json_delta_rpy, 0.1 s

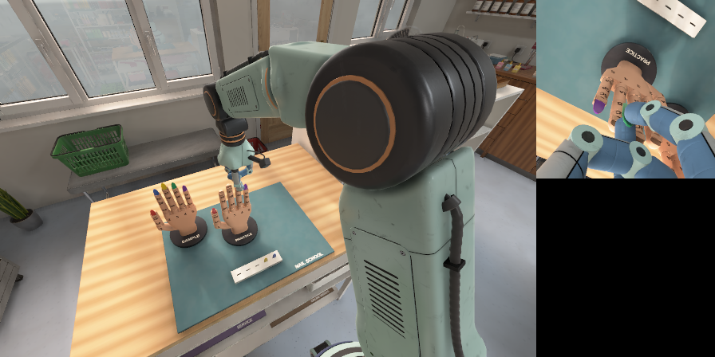R 478 47 280, 0 -4 -100, -1 100 -4, 12, tips 0 26 99, 7 4 147, -7 4 147. Base. Camera 47 173 712, 66 -32 -68, -44 -90 0

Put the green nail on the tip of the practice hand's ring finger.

{"arm": {"position": {"x": 7.6, "y": 0.5, "z": 2.1}, "grip": 0.00}}
